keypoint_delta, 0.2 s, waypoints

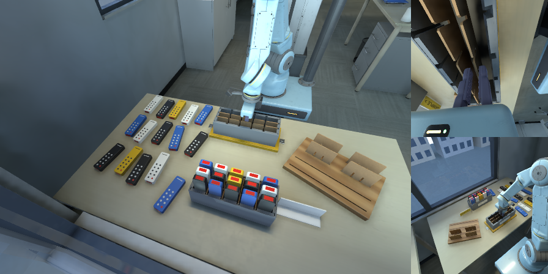R 150 532 576, -1 100 0, 33 0 94, 13. Base. Camera 624, -4 75 66, 100 5 0

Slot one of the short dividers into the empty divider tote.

R506475497500500499501500499
